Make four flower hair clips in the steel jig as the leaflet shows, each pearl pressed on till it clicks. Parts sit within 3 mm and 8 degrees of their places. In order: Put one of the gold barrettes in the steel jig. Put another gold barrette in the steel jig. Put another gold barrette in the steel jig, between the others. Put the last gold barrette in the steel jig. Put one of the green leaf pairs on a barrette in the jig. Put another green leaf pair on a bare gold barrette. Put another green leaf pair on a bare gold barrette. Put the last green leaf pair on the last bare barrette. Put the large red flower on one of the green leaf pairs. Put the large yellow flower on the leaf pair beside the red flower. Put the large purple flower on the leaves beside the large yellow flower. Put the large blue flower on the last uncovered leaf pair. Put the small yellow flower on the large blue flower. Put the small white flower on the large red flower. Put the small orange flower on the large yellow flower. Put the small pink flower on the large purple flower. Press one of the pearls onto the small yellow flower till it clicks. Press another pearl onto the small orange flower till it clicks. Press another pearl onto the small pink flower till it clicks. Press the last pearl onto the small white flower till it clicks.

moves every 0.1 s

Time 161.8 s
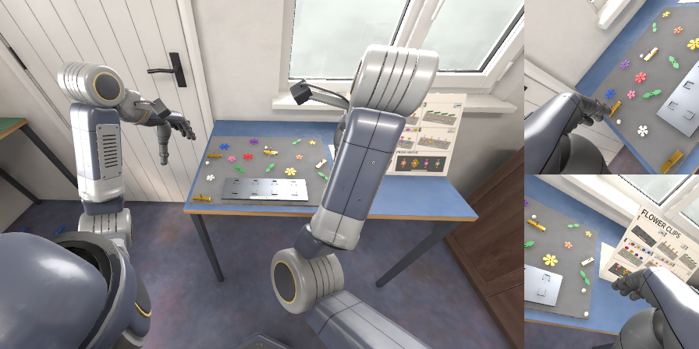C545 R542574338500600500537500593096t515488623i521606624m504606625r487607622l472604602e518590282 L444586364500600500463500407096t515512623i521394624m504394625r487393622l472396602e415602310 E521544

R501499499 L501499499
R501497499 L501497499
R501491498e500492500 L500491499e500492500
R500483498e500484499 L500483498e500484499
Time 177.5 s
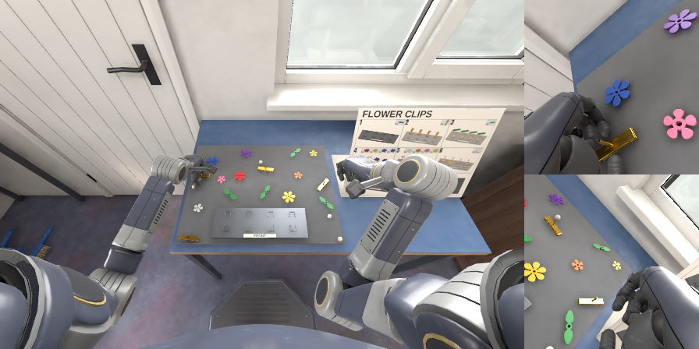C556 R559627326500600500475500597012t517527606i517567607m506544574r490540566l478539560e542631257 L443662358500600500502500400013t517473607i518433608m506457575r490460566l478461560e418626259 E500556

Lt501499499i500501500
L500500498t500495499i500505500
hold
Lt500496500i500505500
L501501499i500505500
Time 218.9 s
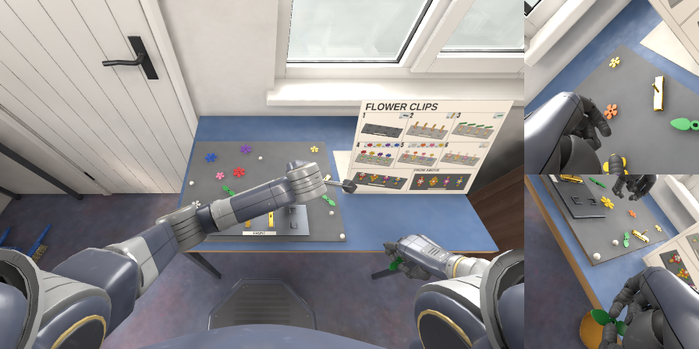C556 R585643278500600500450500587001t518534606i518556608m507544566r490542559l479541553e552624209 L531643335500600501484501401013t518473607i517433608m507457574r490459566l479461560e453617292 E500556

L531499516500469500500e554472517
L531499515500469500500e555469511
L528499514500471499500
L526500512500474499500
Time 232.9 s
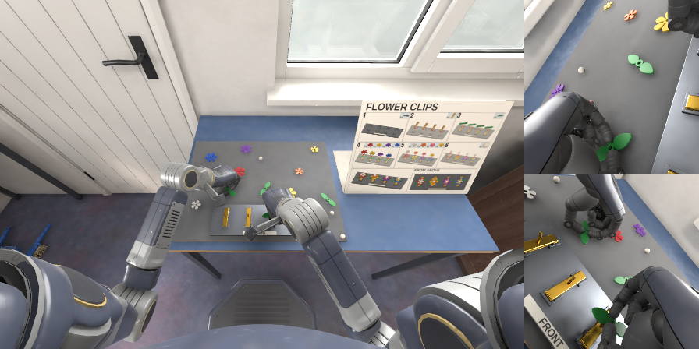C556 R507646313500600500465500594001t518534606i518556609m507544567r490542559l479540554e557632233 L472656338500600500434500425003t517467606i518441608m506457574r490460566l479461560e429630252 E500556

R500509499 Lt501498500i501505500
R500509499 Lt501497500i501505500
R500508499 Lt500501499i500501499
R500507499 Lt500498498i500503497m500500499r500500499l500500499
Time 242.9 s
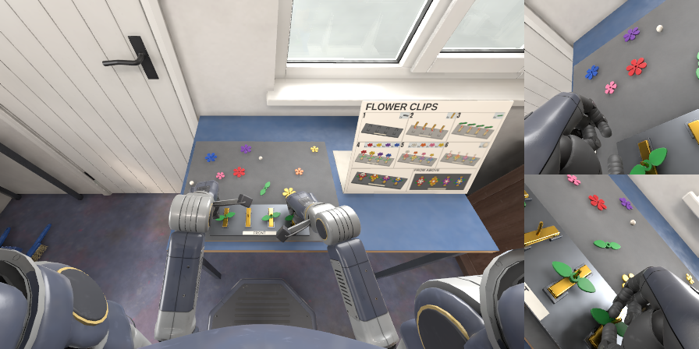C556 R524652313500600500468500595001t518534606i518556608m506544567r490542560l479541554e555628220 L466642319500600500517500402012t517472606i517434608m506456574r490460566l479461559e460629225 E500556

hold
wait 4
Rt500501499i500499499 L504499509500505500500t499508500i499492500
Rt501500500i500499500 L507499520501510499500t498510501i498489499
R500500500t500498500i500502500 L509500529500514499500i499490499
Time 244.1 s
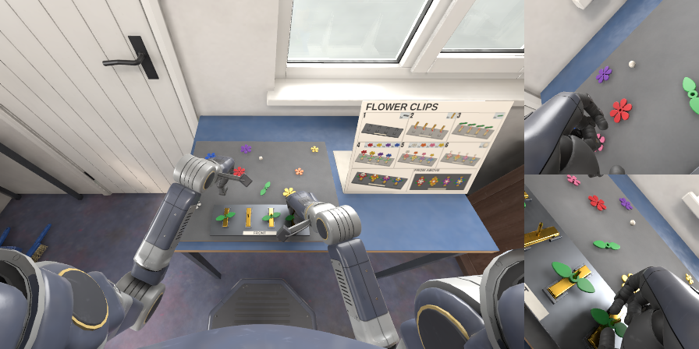C556 R525651313500600500468500595011t518528607i518563608m506544568r490542561l479540555e555628220 L474643343499600500476499403028t516483607i516423607m506456574r490460566l479461559e432630258 E500556

R500486500t499499499m500499505r500500503 L518507550501524498500
R500482500m500500504l500500502 L513514539501519498500
R495482505500495500500m500500503r500500502l500500502 L508517522501512499500
R487486514500488500500m500500502r499500502 L504515508
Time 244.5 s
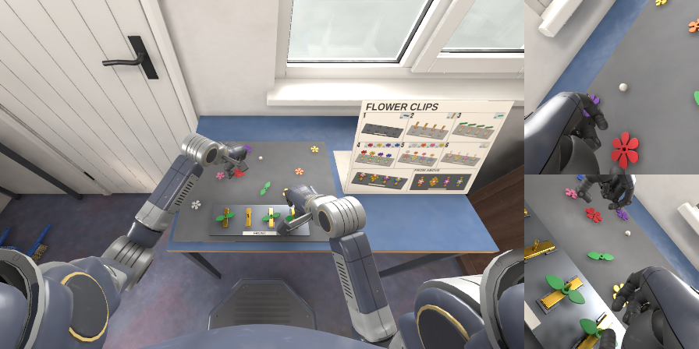C556 R524644314500600500465500594012t517528606i518566608m506544573r490542563l479540557e555630226 L479648357499600499454499411028t516483607i516423607m506456574r490460566l479461559e424623275 E500556

R479492524500481500500l500500502 L502510501
R472497534500474500500r500499501
R469500539500471500500r500499501
R468502539500471500500l501499501
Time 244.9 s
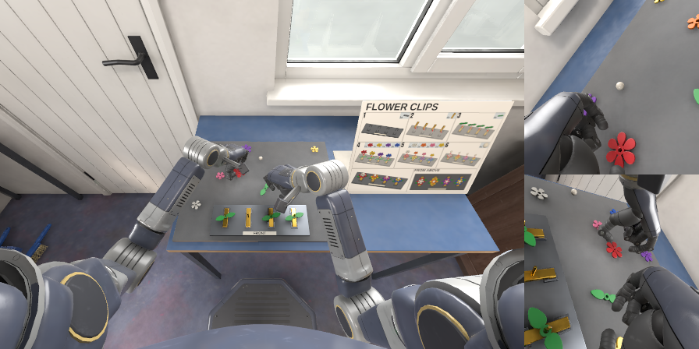C556 R510643331501600500430501571012t517528606i517566608m506543574r490541565l478540559e553633250 L479651357500600500453500412028t516483607i516423607m506456574r490460566l479461559e425624273 E500556

R473509533500475500500r500499501
R480516524501481501500
R488518513501488501500 L500499498
R495516505
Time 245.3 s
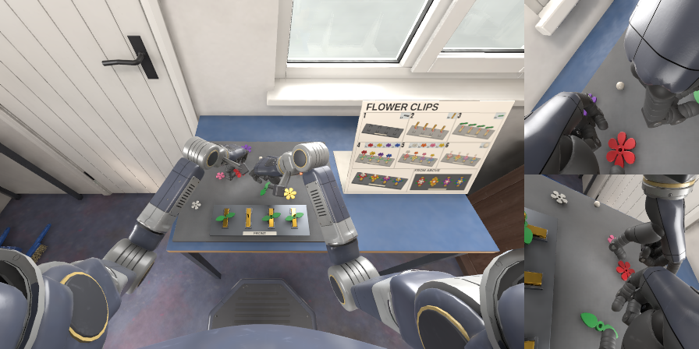C556 R503650340501600500414501552012t517528606i517566608m506543574r490540566l479539560e551630264 L479651357500600500453500412028t516483607i516423607m506456574r490460566l479461559e425624273 E500556

R499511500
hold
hold
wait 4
L501499500
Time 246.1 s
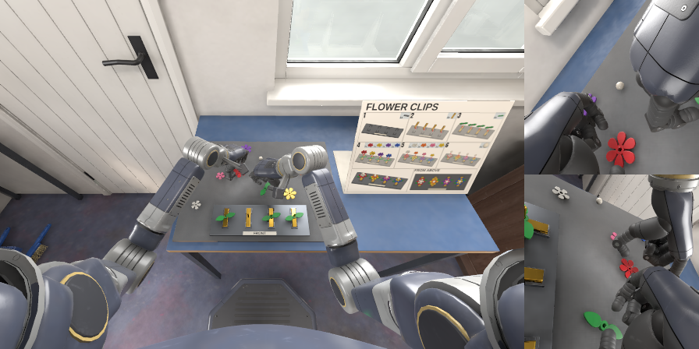C556 R503652340500600500415500552012t517528606i517566608m506543574r490540566l479539560e552630263 L479651357500600500453500412028t516483607i516423607m506456574r490460566l479461559e425624273 E500556

hold
hold
R501504499 L500504499
R500508499500499500500 L500508498
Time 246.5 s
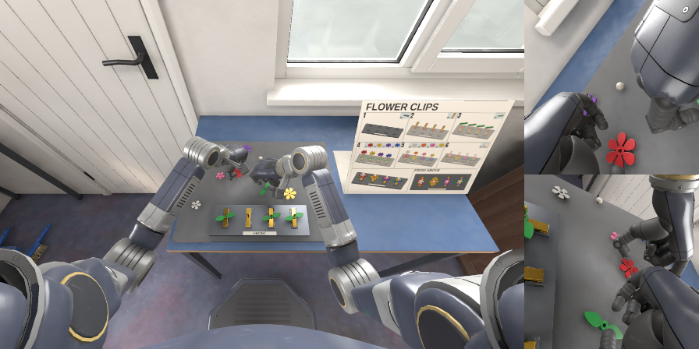C556 R503652340500600500415500552012t517528606i517566608m506543574r490540566l479539560e552630263 L479651357500600500453500412028t516483607i516423607m506456574r490460566l479461559e425624273 E500556

R500509499 L500509498
R500508499t500504500i500495499 L500508499t501496500i500504501
R500505500t500505500 L500506499t501495500
R500502500i500495500 L500503499i500505500
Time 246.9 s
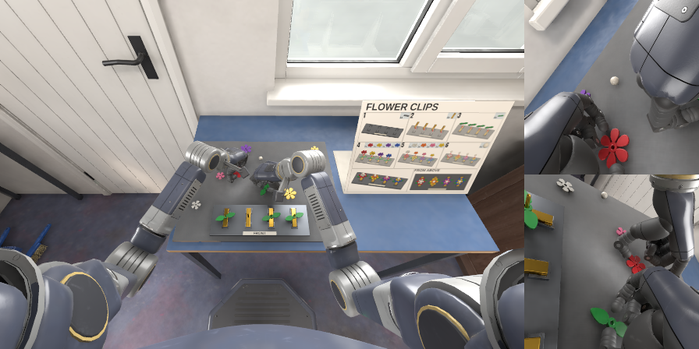C556 R503656340501600500414500551007t517530606i518563608m506543574r490540566l479539560e552631262 L479655357500600500453500412024t516481607i516426608m506456574r490460566l479461559e426625271 E500556

Ri500495500 Lt501497500i501505500
Ri500495500 Li501505500
R501500499t501501500i501495500 Lt500498500i500505500
Rt501502500i501495500 Lt499502499i500501499
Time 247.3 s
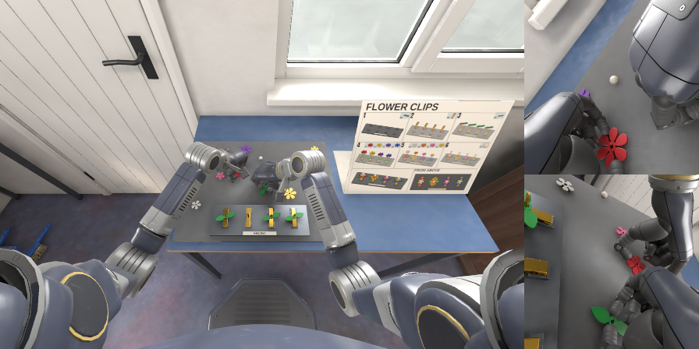C556 R503656340500600500414500551003t517533606i518558608m506543574r490540566l479539560e552631262 L479656357500600500453500412020t517478607i517430608m506456574r490460566l479461559e426625271 E500556

Rt500503500i501495500 Lt499499499i500503498m500500498r500500498l500500499
Rt500499500i500499499 Lt500497498i501503498m500500497r500500497l501500497
Rt500502499i500497498m500500499r500500499l500500499 Lm500500497
Rt500504498i500496497m500500497r500500497l500500497 Lt501495499i501505499m500500497r500500497
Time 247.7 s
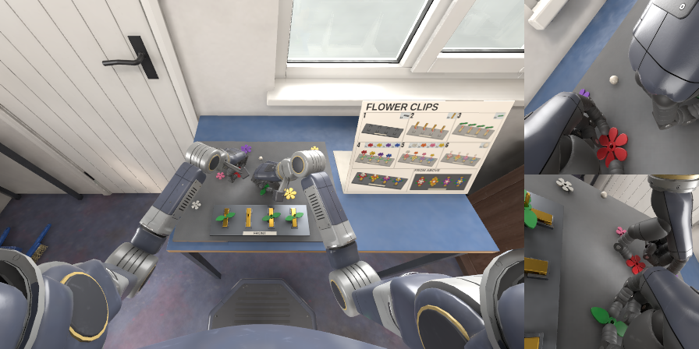C556 R503656340500600500414500551001t518533606i519556608m506543574r490540566l479539560e552631262 L479656357500600500453500412019t517478606i517431607m506456571r491460563l479461557e426625271 E500556

R500500499l501500497 Lm500500497r500500497l500500498
Rt500505498i501495498m500500497r500500497 Lm500500497l500500498
R500499499m500500497r500500497l501501497 L501498499m500500497r499500497l500500498
R500493499m500500497 L501493499m500500497l500499498
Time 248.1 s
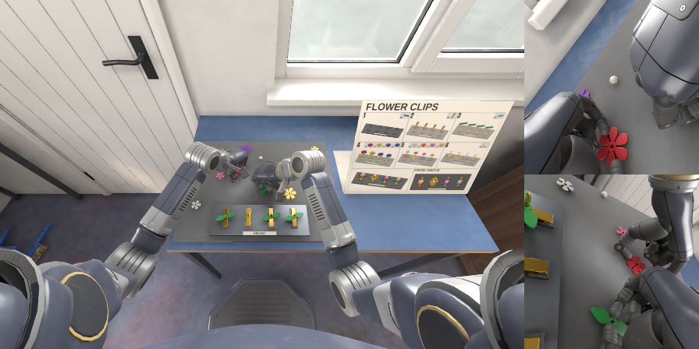C556 R503656340501600500414500551001t518534606i519556608m506543570r490540562l479539556e552631262 L479656357500600500453500412019t517478607i517431608m506456568r490460560l479460555e426625271 E500556

R500485498500501501500i501495497m500500497r500500497 L499486499m500500497r500499497l500499498
R497477492500505501500m500500497r500501497l500500498 L494477498500501500500e492494507
R492473484500512500500 L488473495m500500497r500499498l500499498e489494506
R486477471500521499500m500500497r500501497l500500498 L479476492500502500500
